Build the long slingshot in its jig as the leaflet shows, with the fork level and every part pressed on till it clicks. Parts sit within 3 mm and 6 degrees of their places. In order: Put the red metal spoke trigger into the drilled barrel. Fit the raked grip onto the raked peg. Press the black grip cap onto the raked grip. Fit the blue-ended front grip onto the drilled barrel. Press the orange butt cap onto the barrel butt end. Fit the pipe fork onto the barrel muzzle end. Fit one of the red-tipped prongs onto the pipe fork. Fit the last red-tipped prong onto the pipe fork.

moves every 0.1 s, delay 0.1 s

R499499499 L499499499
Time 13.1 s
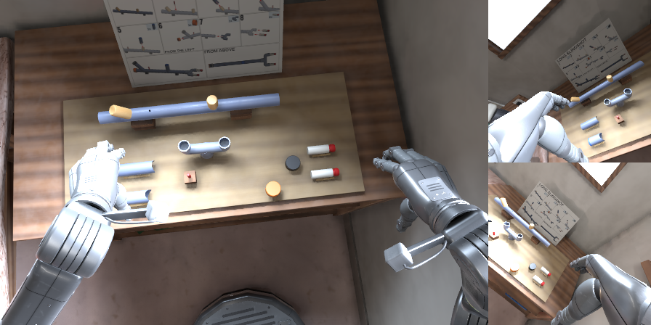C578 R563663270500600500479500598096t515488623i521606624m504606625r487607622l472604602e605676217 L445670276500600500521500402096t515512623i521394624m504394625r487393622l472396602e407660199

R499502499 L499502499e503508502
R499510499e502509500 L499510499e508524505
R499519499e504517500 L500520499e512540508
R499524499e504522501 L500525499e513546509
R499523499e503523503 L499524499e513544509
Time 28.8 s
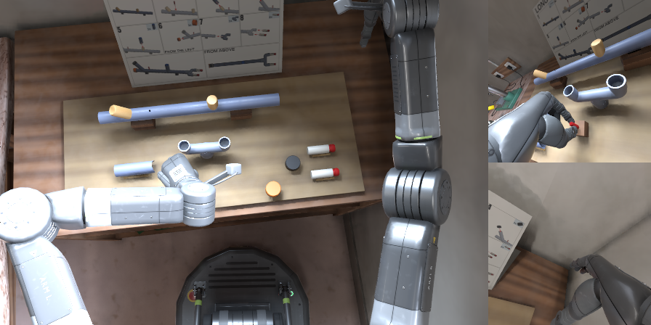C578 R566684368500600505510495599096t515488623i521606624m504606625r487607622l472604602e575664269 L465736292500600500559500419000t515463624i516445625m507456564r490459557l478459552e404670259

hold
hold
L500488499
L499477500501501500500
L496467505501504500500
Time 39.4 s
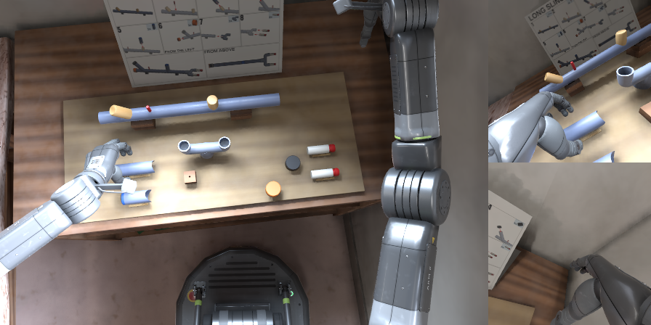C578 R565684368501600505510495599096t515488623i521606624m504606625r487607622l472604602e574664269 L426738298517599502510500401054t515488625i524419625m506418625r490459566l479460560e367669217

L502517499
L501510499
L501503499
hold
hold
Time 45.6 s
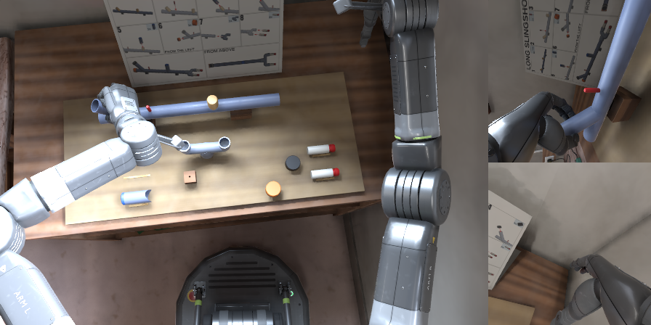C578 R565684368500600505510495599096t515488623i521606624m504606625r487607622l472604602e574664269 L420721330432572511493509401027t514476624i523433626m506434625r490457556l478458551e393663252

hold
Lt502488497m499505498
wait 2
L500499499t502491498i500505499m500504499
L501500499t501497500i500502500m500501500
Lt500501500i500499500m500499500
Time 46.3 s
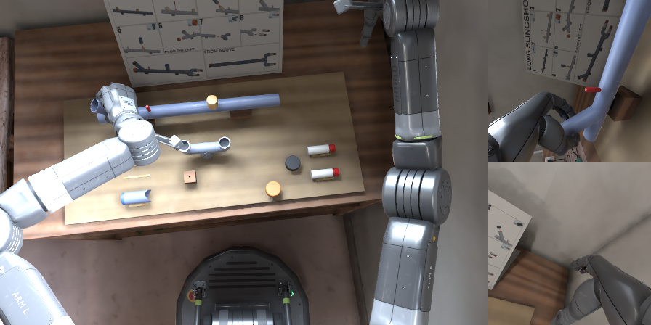C578 R566684368500600505510495599096t515488623i521606624m504606625r487607622l472604602e575664269 L420720330432572511493509401027t515476624i524433626m506434625r490457556l478458551e392662252

L501500499t500501500i499499500m500499500
Lt500501500i500498500m500498500e503497502
Lt500502500i500497500m500497500
Lt500505500i500493500m500493500r500501501l500501501
Lt500510500i500489500m500489500r500503503
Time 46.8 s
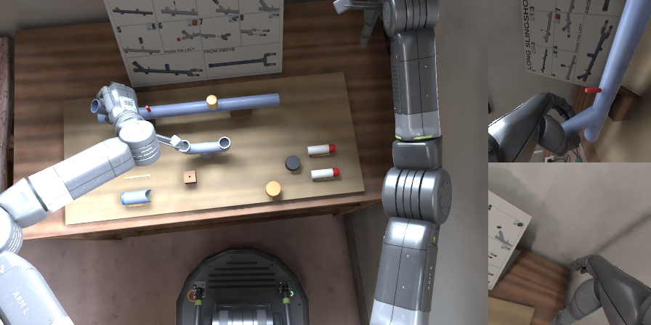C578 R565683368500600505510495599096t515488623i521606624m504606625r487607622l472604602e575664269 L420720330432572511493509401032t515478624i524431626m506431625r490457556l478458551e393661252

Li500490500m500489500r500502506l501502505
Lt500505500m500493500r500501504l501501503
Lr500500503l501501505
Lt500499500i500500499m500501500r500500502l500501504
L506494498500500499500t500502500i500498500m500498500r500500502
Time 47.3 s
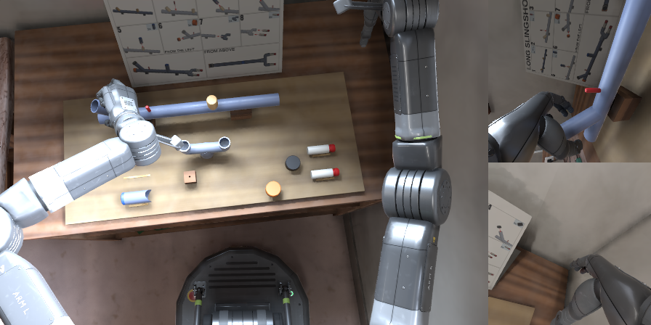C578 R565684368500600505510495599096t515488623i521606624m504606625r487607622l472604602e575664269 L420720330432572511493509401054t515488624i524419626m506419626r490460562l479461556e393661252

L515487497499500498500i500498500r500500502
L529483494499500495500m500498500r500500502l501500501
L540486491499500493500r500500502
L549493487499500491500r500500502e520498514
L553498486498500491500e524500516
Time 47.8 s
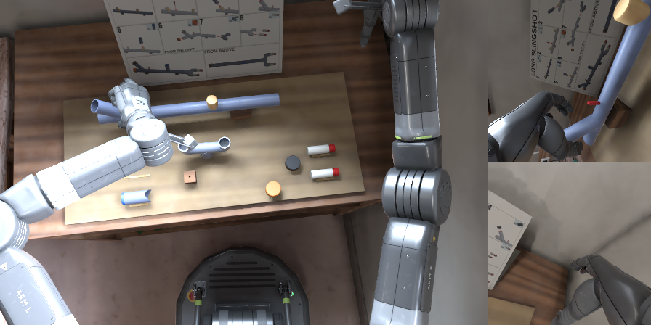C578 R565684368501600505510495599096t515488623i521606624m504606625r487607622l472604602e575664269 L432716328437577510494508401057t515489624i524417626m506417625r490460565l479461559e396660254

L555500486498501490500e524501515
L555502485498501490500e525505515
L554502485499500490500e526505514
L554503485498500490500e528507514
L554503486498500490500e529507513
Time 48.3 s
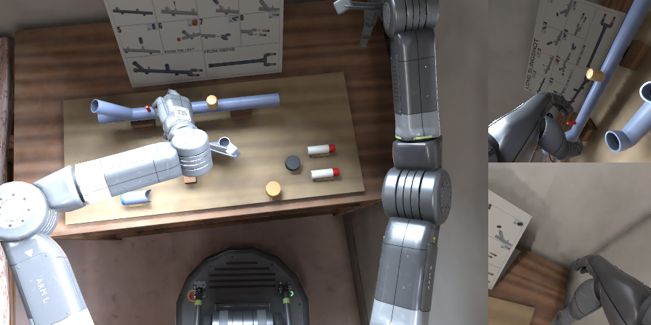C578 R566684368500600505510495599096t515488623i521606624m504606625r487607622l472604602e575664269 L459717321451587508495506400057t515489624i524417626m506417625r490460566l479461559e407661261

L554505486498501490500e529510512
L554506486499501489500e530510511
L553508486499501489500
L552510486498500489500
L551511486498500489500
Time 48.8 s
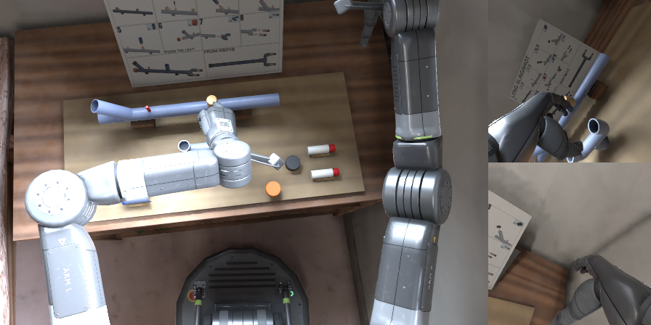C578 R566684368500600505510495599096t515488623i521606624m504606625r487607622l472604602e575664269 L485721314466594506494504400057t515489624i524417626m506417625r490460566l479461559e422665267

L551512486498500489500e532514505
L551514486499501489500e533513504
L551514486499501489500
L551515486498501489500
L550513487498501488500
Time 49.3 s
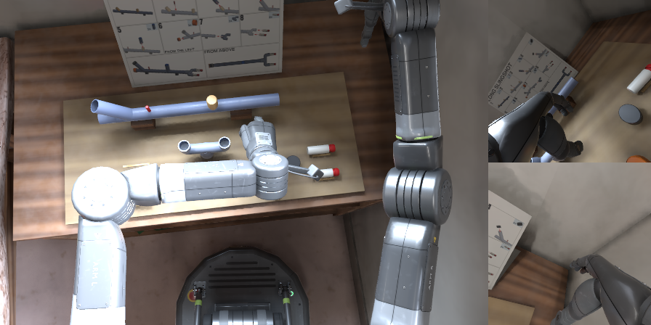C578 R566684368500600505510495599096t515488623i521606624m504606625r487607622l472604602e575664269 L511728307483599503494502400057t515489624i524417626m506417625r490460566l479461559e437672269

L549513487499501489500
L541512488499500490500
L531508491499500493500e521509497
L518505494500500495500e512503498
Le506500499
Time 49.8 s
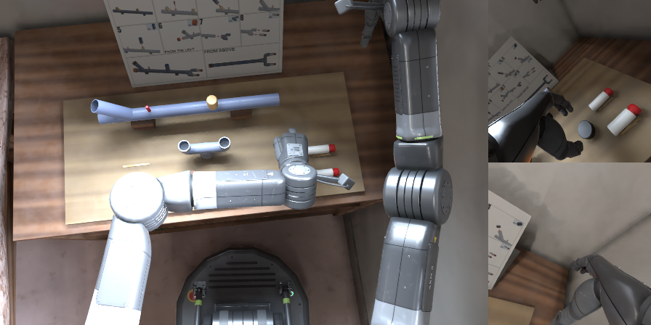C578 R566684368500600505510495599096t515488623i521606624m504606625r487607622l472604602e575664269 L532734302498600500494500400057t515489624i524417626m506417625r490460566l479461559e451680268

L500500498500500499500
hold
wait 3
L499498499
L498498499
hold
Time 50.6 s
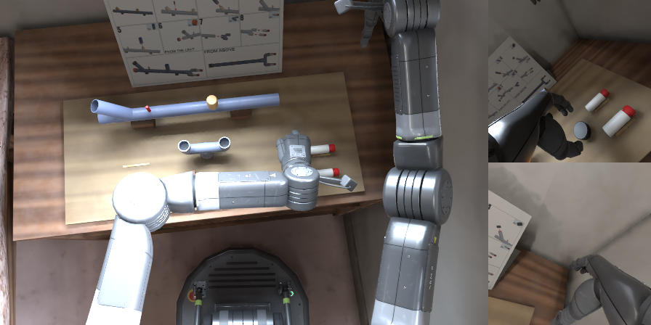C578 R566684368500600505510495599096t515488623i521606624m504606625r487607622l472604602e575664269 L533734302500600500494500400057t515489624i524417626m506417625r490460566l479461559e452680267

hold
hold
L499506499
L499514499500501500500
L498520499e500518496
L498520499e500523494
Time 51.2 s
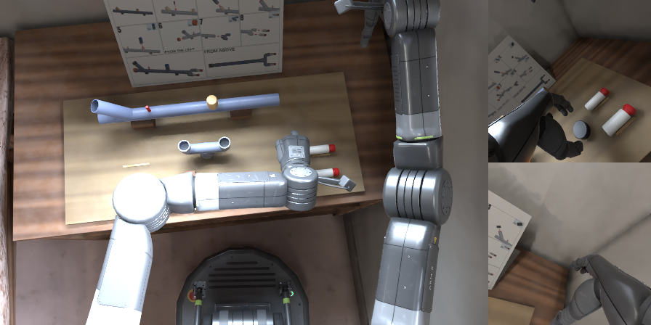C578 R566684368500600505510495599096t515488623i521606624m504606625r487607622l472604602e575664269 L533735302500600500494500400057t515489624i524417626m506417625r490460566l479461559e452682267

L498519499e500521494
L499515499
L499509499
hold
hold
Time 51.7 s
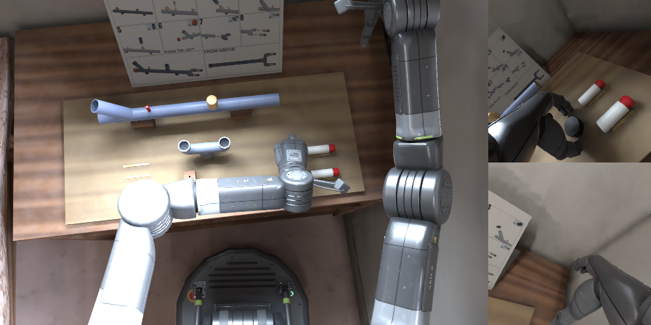C578 R566684368500600505510495599096t515488623i521606624m504606625r487607622l472604602e575664269 L532745301500600500493499400057t515489624i524417626m506417625r490460566l479461559e452689265

L499499499
hold
Lt500494500i500505500m500506500
Lt500489500i500511500m500511500
L500498499501500500500t500488500i500512500m500512500
Lt500489500i500512500m500511500
Lt500495500i500506500m500506500
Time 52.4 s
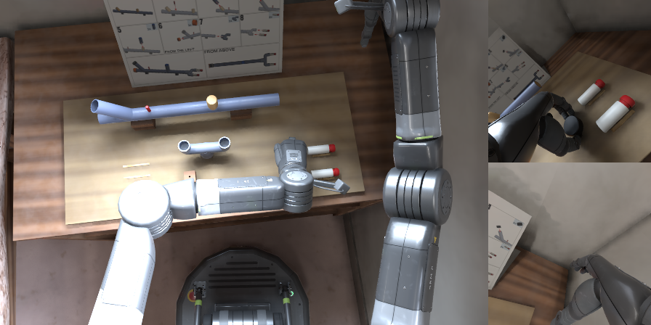C578 R566684368500600505510495599096t515488623i521606624m504606625r487607622l472604602e575664269 L532745302500600500493500400035t515479625i524429626m506428626r490460566l479461559e452689265

Lt501496499i500503499m500503499
Lt502483495i499508497m500507496r500499498l500499498
Lt503472491i498513496m500512495r500500497l500500497
L498493499500500499500r500500497
L495482500500499498500t503472491i498514496m499513495r500500497l501500498
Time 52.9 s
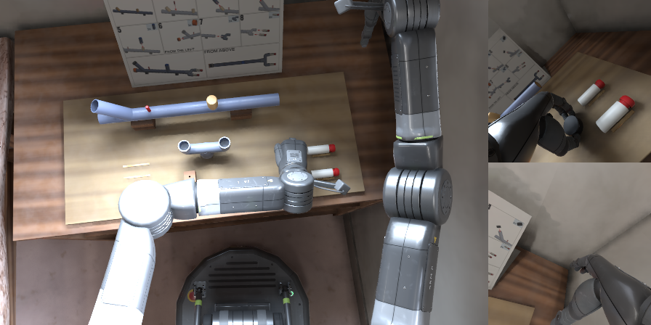C578 R566684368500600505510495599096t515488623i521606624m504606625r487607622l472604602e575664269 L533745302500600501493500400031t515477624i524431625m506431625r490460564l479461558e452689265

L486471502500499496500r500500497l501499498
L472466505500499495500t502473491r500500497l501499498
L459467507500498494500t502474492r500500497l500500498e454487503
L451469509500498493500t502476493i498513497m500512496l500500498e446487500
L449471510500498493500r500499497l500500498e445488496
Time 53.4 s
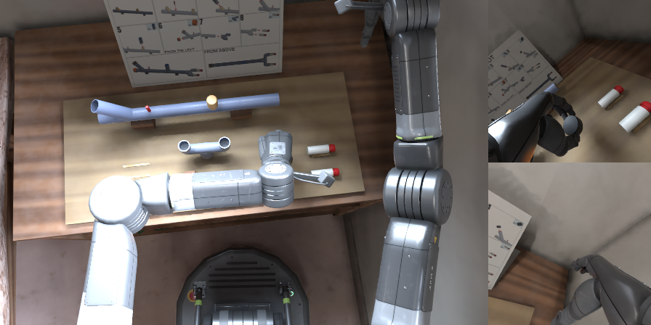C578 R566684368500600505510495599096t515488623i521606624m504606625r487607622l472604602e575664269 L521732304507600501495501400030t515476624i524431625m505431625r490460559l479460554e440685267

L447471510500498493500t502477493i498512497m500511496l500499498e444490491
L447471509500499494500t502478494e446490487
L447471509500499494500t502479494i498511497m500510497r499499499l500499499e448490484
L447472510500498494500l500499499e450490481
L447471510500498493500t502480495r499499499e452489478
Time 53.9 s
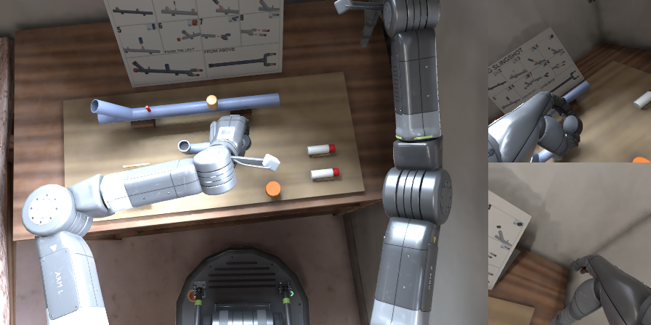C578 R566684368500600505510495599096t515488623i521606624m504606625r487607622l472604602e575664269 L497718309518598501498502400030t515476624i524431625m505430625r490459557l479459551e414680262

L446473510500498493500r500498499e455490475
L445475510500498493500t502480494e457491472
L445479510500498493500t502479494e460493470
L444481510500498493500
L444485510500498493500t502477493i498512496m501511496
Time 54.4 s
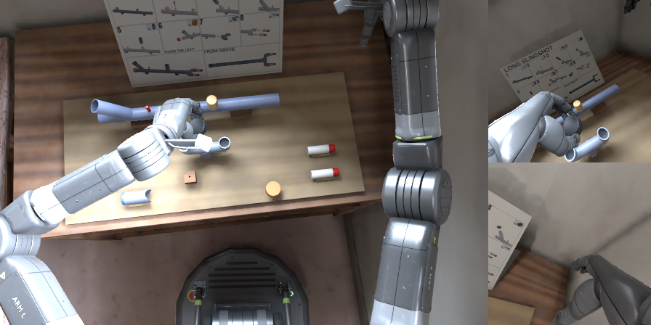C578 R565683368500600505510495599096t515488623i521606624m504606625r487607622l472604602e575664269 L471706315530595502502502400030t515477624i524431625m505431625r490457556l478458551e392675250

L443487511500499493500
L441491511500498493500t502476493m500511496
L442493511500498492500t503475493i498513497m499512496
L442495511500498492500t503474492
L442495511501498492500e484497476
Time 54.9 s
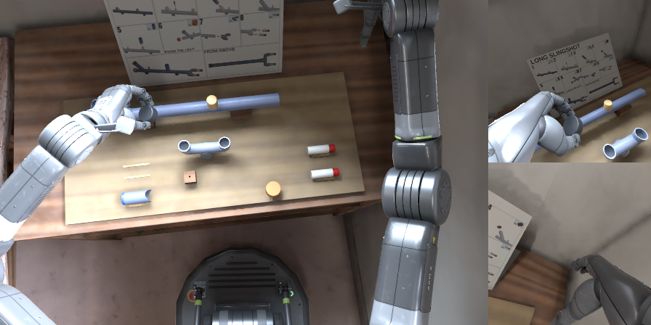C578 R565684368500600505510495599096t515488623i521606624m504606625r487607622l472604602e575664269 L446702320540592503504501400030t514477624i523431625m506431625r490457556l478458551e377674235

L441496511501498493500t503475492e487497479
L442495511501498493500e491498485
L444498511500498493500t502477493
L448504510500497492500
L460512508500497492500
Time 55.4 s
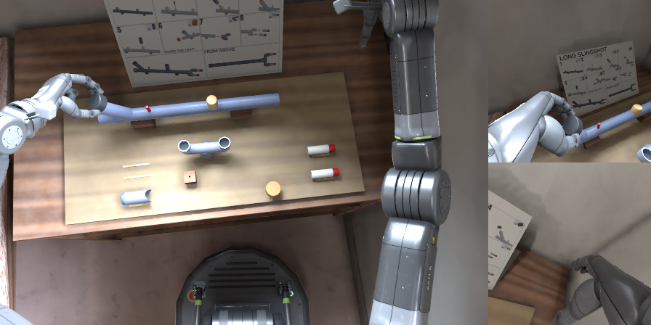C578 R565683368501600505510495599096t515488623i521606624m504606625r487607622l472604602e575664269 L416701327552585505508501400030t514476624i523431625m505431625r490457556l478458551e371673226

L479519505501498493500
L495519501501499496500t502478494i499512497m501511496
L502510500
hold
L502498499
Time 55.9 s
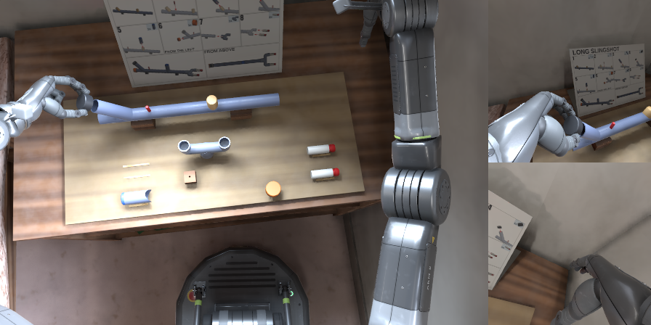C578 R565683368501600505510495599096t515488623i521606624m504606625r487607622l472604602e575664269 L408707329559580507510501401030t514477624i524431625m507431625r490457556l478458551e371677224

hold
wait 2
L502498499t502479494i498511497m499510496
L503498499
hold
hold
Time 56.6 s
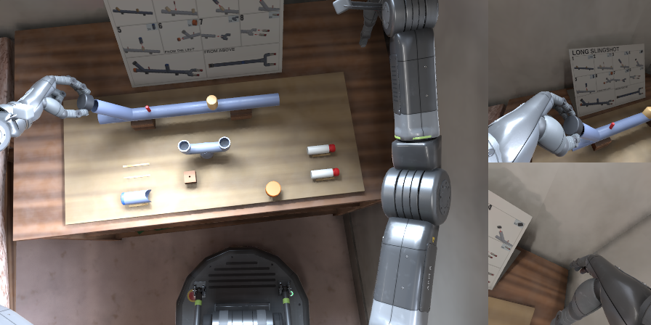C578 R565684368501600505510495599096t515488623i521606624m504606625r487607622l472604602e575664269 L408707329559581507511501401030t514477624i524431625m506431625r490457556l478458551e371677224

Lt503477494i498512497
hold
L502499498499500499500
L504503498499501498500
L506506498498501497500
L507509498
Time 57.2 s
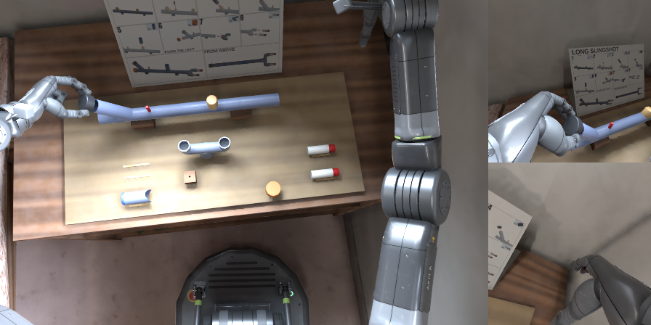C578 R565683368501600505510495599096t515488623i521606624m504606625r487607622l472604602e575664269 L409707329559580506511500401030t514477624i524431625m506431625r490457556l478458551e371677224

L508508499
L506505499
L504501499
hold
hold
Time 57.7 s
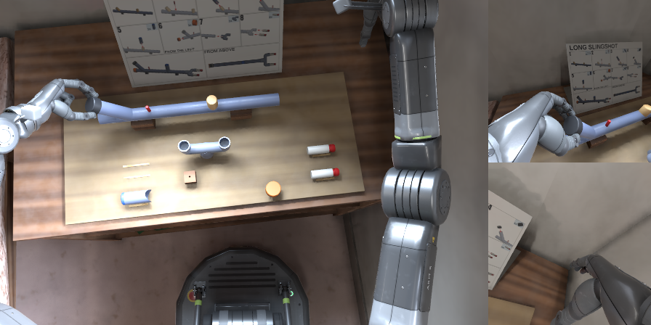C578 R565684368501600505510495599096t515488623i521606624m504606625r487607622l472604602e575664269 L411711329561579504510498400030t515477624i524431625m506431625r490457556l478458551e372679225

hold
L503501499
L505504499
L507506500
L507506500
L506506500
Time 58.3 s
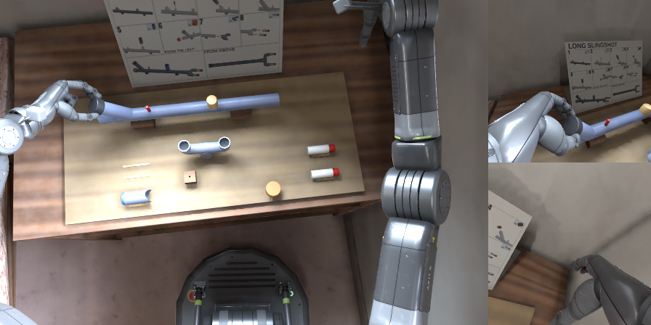C578 R565683368501600505510495599096t515488623i521606624m504606625r487607622l472604602e575664269 L413713329561579505510498400030t515477624i524431625m506431625r490457556l478458551e372680225

L507507499
L507508499
hold
hold
L505506499t502476492i498513496m500510497
L503503498
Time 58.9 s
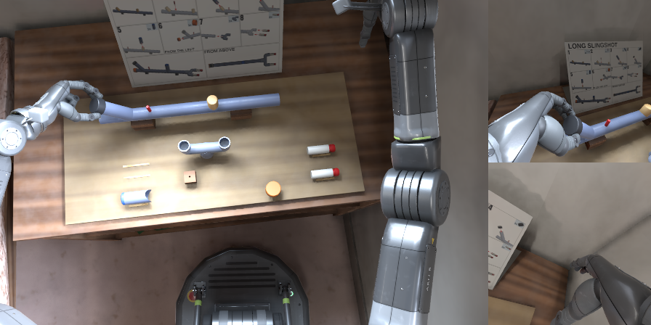C578 R565683368501600505510495599096t515488623i521606624m504606625r487607622l472604602e574664269 L413714329561579506510499401030t515477624i524432625m506431624r490457556l478458551e372680225

L501500498
L499497498t503472492i498514496m500511497
L498495498t503471491m500512496
hold
L499495498t503473491
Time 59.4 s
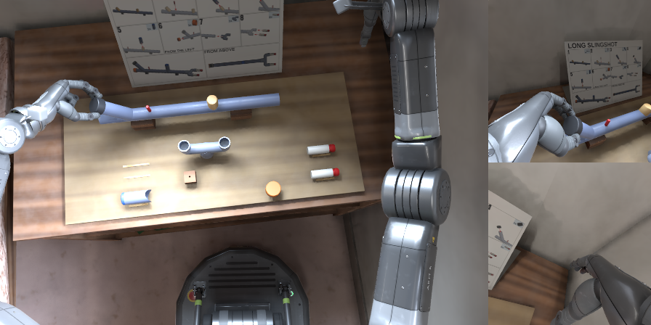C578 R565684368501600505510495599096t515488623i521606624m504606625r487607622l472604602e575664269 L413713329561579504510498400030t515477624i524432625m506431625r490457556l478458551e372680225

Lt502474492i498514496m500511496
Lt502475493m500511497
Li498513497
L500498499t501487497i499506498m500505498
L501500499t500500499i500501500m500500499
Lt500501500i500499500m500499500
Lt500501500i500499500m500499500
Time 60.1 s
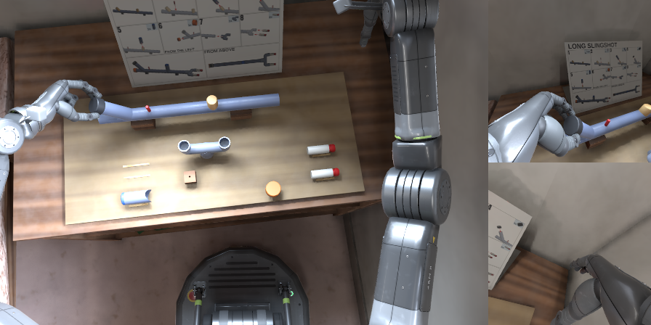C578 R565683368501600505510495599096t515488623i521606624m504606625r487607622l472604602e575664269 L413713329561579505510498400031t515477624i524431625m506431625r490457556l478458551e372680225

Lt500501500i500498500m500498500
Lt500502500i500497500m500497500
Lt500508500i500491500m500491500r500502504l500501503
Lt501510500i500489500m500490500r500501503
Lr500502507l501502506
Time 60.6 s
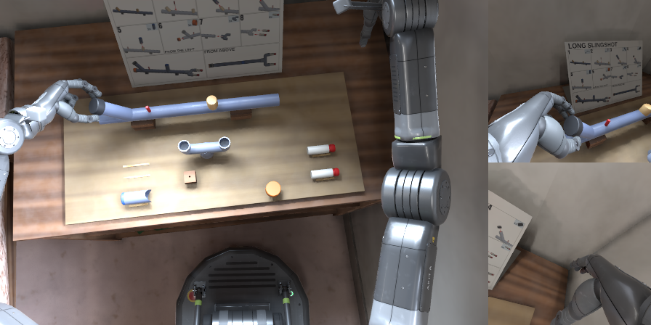C578 R565684368501600505510495599096t515488623i521606624m504606625r487607622l472604602e575664269 L413713329561579505510498400041t514482624i524426625m506425625r490457557l478459551e372680225

Lt500503500r500500504l500501504
L501498498t500499500i499500500m501500500r500500504l500500503
L497491496i500501500r500500502l500500502
L492483492501500501500i500501500r500500502l501501502
L495478480502500502500l501500501e489486481
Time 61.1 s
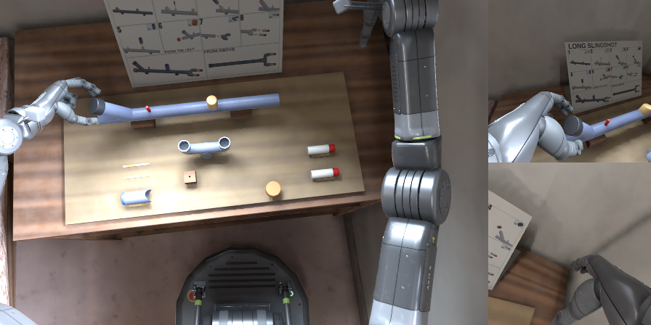C578 R565684368501600505510495599096t515488623i521606624m504606625r487607622l472604602e575664269 L412712328561579505510498400054t515488624i524418625m507419625r490459564l478460558e372680225

L503479465502500503500r500501501l501500501
L512484454503500504500r500501501l500500501
L517491450503500504500
L520500449503500504500
L520509450502500503500r500500501
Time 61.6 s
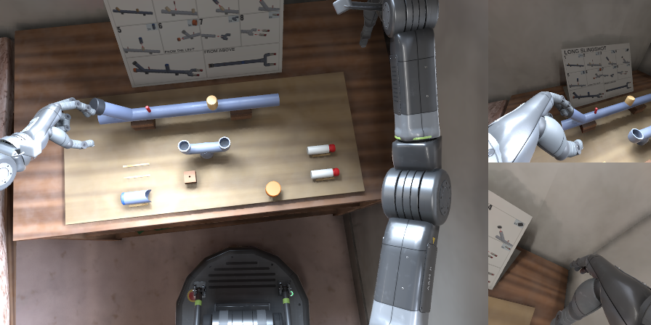C578 R565683368501600505510495599096t515488623i521606624m504606625r487607622l472604602e575664269 L415705311557582509510504401054t515488624i524419625m507419625r490460565l479461559e365672210

L519519453502500503500
L517526455502500503500
L516531458502500503500
L515534461502500503500
L515536465502500502500
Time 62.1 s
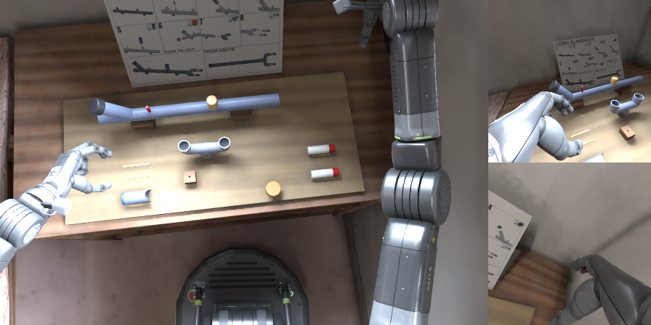C578 R565683368501600505510495599096t515488623i521606624m504606625r487607622l472604602e574664269 L422716289552585512511508401054t515488624i524419625m507419625r490460566l479461560e361665192

L513535469502500502500
L510530477502500502500
L506524486
L503514494501500501500
L501506498
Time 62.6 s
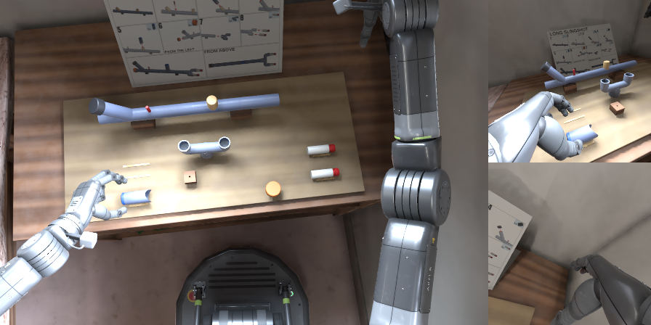C578 R565684368501600505510495599096t515488623i521606624m504606625r487607622l472604602e574664269 L426730278550586515510511401054t515488624i524419625m507419625r490460566l479461560e361663188

hold
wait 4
L500499500
hold
hold
hold
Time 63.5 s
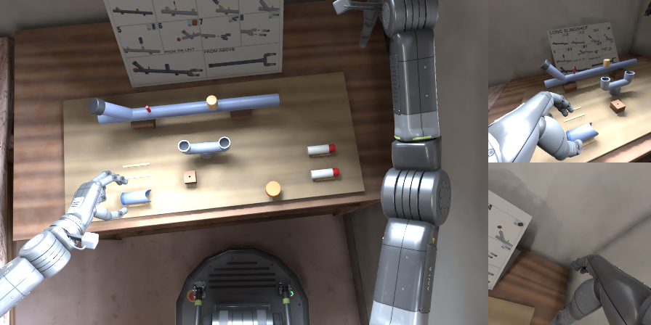C578 R565684368501600505510495599096t515488623i521606624m504606625r487607622l472604602e574664269 L426732278549586515510512401054t515488624i524419625m507419625r490460566l479461560e361664189

L503507500500500501500
L504515501
L506521501
L505521501
L505520500
L504517500501500501500
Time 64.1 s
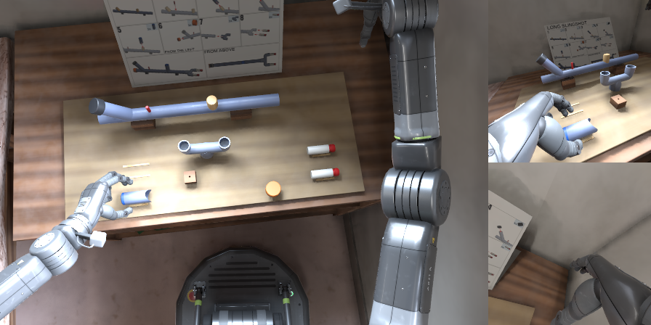C578 R565684368501600505510495599096t515488623i521606624m504606625r487607622l472604602e574664269 L428739279549586515510511401054t515488624i524419625m507419625r490460566l479461560e362668192

L503510499
hold
hold
hold
Lt500494500i500506500m500505500
Lt500489500i500511500m500511500
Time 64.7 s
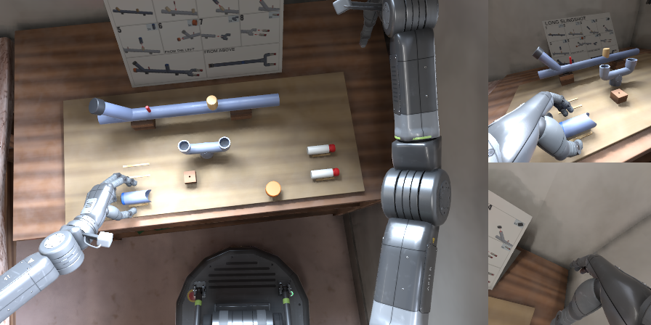C578 R565684368501600505510495599096t515488623i521606624m504606625r487607622l472604602e574664269 L428744279548586516510512401054t515488624i524419625m507419625r490460566l479461560e362671194

Lt500488500i500512500m500511500
Lt500490500i500510500m500511500
L500499499500499499500t500498500m500504500
Lt500502500i500501500m500499500
Lt501490498i499505499m499503499r500500498l500500499
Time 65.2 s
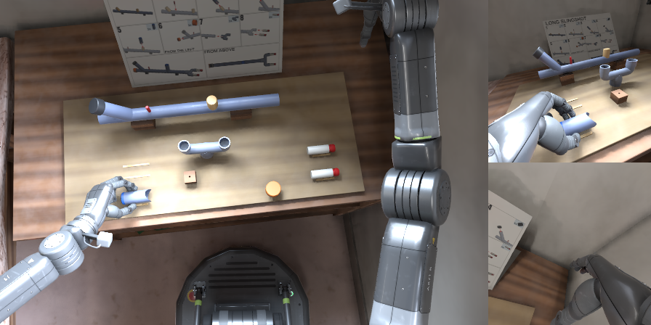C578 R565684368501600505510495599096t515488623i521606624m504606625r487607622l472604602e574664269 L428744279548586516511512401029t515476624i524432626m507432625r490460566l479461560e362670194

L501497499t502478494i498510497m499509497r500500497l501500497
L502487500500500502500t502473491i498514495m499512495
L503475501501501505500t502476493m500511496r500500497l501499497
L508465506500501509500i499514496m500512496r500500497l501500497
L514462511500501513500t502478493r500500497l500500498
